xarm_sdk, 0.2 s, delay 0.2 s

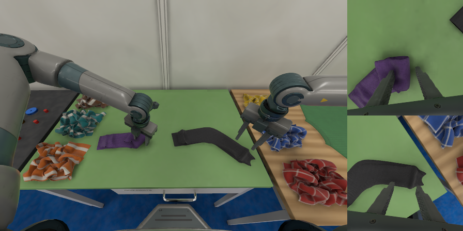R 406 -299 907, 0 0 -100, -70 -72 0, 56. L 466 157 820, 9 18 -98, -43 -88 -20, 54. Base. Head 0 48. Camera 133 -1 1372, 67 0 -75, 0 -100 0
right.set_servo_cartesian([405.9, -298.9, 907.4, -180.0, 0.1, -44.3])
right.set_gripper_position(372)
left.set_servo_cartesian([466.1, 157.2, 819.9, -168.5, -0.3, -26.2])
left.set_gripper_position(360)
base.move(0.0, 0.0, 0.0)
head.move(0.1, 48.0)

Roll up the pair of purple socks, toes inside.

right.set_servo_cartesian([406.0, -298.8, 907.5, -180.0, 0.1, -44.3])
left.set_servo_cartesian([466.9, 160.5, 816.6, -168.0, -0.2, -25.9])
left.set_gripper_position(293)
